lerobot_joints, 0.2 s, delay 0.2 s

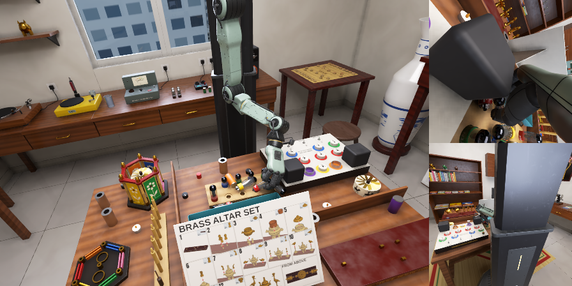R joints -35 -7 94 -40 -66 27, 475 126 65, 7 -44 -89, 99 16 0, 28, tips 20 31 149, 31 76 151, 8 80 150, -13 49 80. Torso joints 772. Base. Camera 1236 15 818, -82 -11 -56, -6 99 -10
{"j1.pos": -35.5, "j2.pos": -6.5, "j3.pos": 93.8, "j4.pos": -39.9, "j5.pos": -65.9, "j6.pos": 27.1, "grip.pos": 24, "thumb_x.pos": 19.6, "thumb_y.pos": 31.4, "thumb_z.pos": 149.1, "index_x.pos": 31.3, "index_y.pos": 76.4, "index_z.pos": 150.7, "middle_x.pos": 8.1, "middle_y.pos": 79.7, "middle_z.pos": 150.1, "ring_x.pos": -13.4, "ring_y.pos": 48.7, "ring_z.pos": 79.7, "t1.pos": 772.4, "forward.pos": 0.0, "left.pos": 0.0, "turn_left.pos": 0.0}

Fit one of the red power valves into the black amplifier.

{"j1.pos": -35.7, "j2.pos": -6.6, "j3.pos": 94.7, "j4.pos": -39.8, "j5.pos": -66.6, "j6.pos": 26.7, "grip.pos": 9, "thumb_x.pos": 20.5, "thumb_y.pos": 48.5, "thumb_z.pos": 144.7, "index_x.pos": 30.3, "index_y.pos": 70.1, "index_z.pos": 148.6, "middle_x.pos": 8.1, "middle_y.pos": 71.8, "middle_z.pos": 147.7, "ring_x.pos": -13.4, "ring_y.pos": 48.7, "ring_z.pos": 75.7, "t1.pos": 772.5, "forward.pos": 0.0, "left.pos": 0.0, "turn_left.pos": 0.0}
